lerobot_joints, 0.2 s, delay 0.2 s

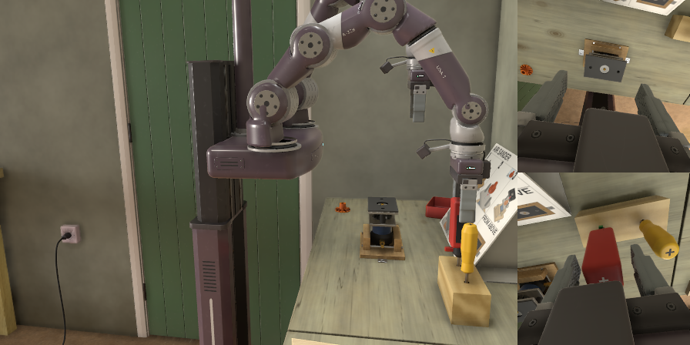R joints 4 39 15 92 0 33 -5, 488 -221 199, 0 0 -100, 1 -100 0, 70. L joints -20 16 4 106 0 55 20, 410 62 380, 0 0 -100, 0 -100 0, 94. Torso joints 819. Base. Camera 289 -1278 518, -23 95 -22, 97 23 -3
{"right_j1.pos": 4.2, "right_j2.pos": 39.1, "right_j3.pos": 15.4, "right_j4.pos": 92.2, "right_j5.pos": -0.4, "right_j6.pos": 33.2, "right_j7.pos": -4.5, "right_grip.pos": 74, "left_j1.pos": -20.0, "left_j2.pos": 15.7, "left_j3.pos": 4.0, "left_j4.pos": 105.7, "left_j5.pos": -0.1, "left_j6.pos": 54.6, "left_j7.pos": 20.1, "left_grip.pos": 100, "t1.pos": 819.4, "forward.pos": 0.0, "left.pos": 0.0, "turn_left.pos": 0.0}

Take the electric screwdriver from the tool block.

{"right_j1.pos": 4.1, "right_j2.pos": 42.6, "right_j3.pos": 17.1, "right_j4.pos": 90.8, "right_j5.pos": -0.7, "right_j6.pos": 29.0, "right_j7.pos": -4.3, "right_grip.pos": 74, "left_j1.pos": -20.0, "left_j2.pos": 15.7, "left_j3.pos": 4.0, "left_j4.pos": 105.7, "left_j5.pos": 0.0, "left_j6.pos": 54.6, "left_j7.pos": 20.1, "left_grip.pos": 100, "t1.pos": 819.4, "forward.pos": -0.2, "left.pos": 0.1, "turn_left.pos": 0.0}
